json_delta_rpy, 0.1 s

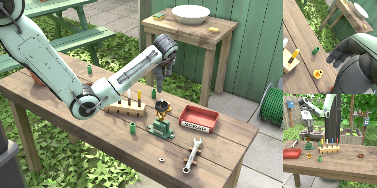R 590 -208 224, 1 -1 -100, 91 42 1, 72, tips 19 10 148, 30 101 150, 8 102 150, -14 48 80. Camera -403 -672 911, 72 40 -56, 48 -88 -1

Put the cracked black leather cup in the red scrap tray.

{"arm": {"position": {"x": -13.5, "y": -9.7, "z": -3.9}}}
